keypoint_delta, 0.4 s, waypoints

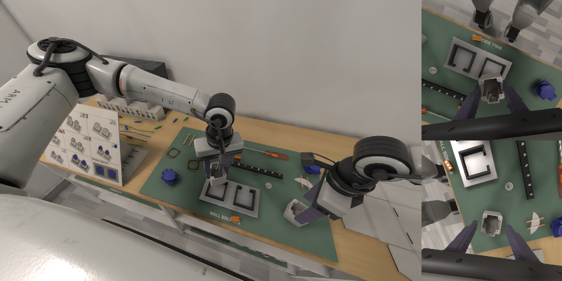R 289 457 140, 0 100 0, 66 0 75, 75. L 22 439 252, 0 100 0, -97 0 -24, 54. Base. Camera 547, 0 74 68, 100 0 0

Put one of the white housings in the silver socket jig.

R500500500 L502509473511499535490499464 B500500500
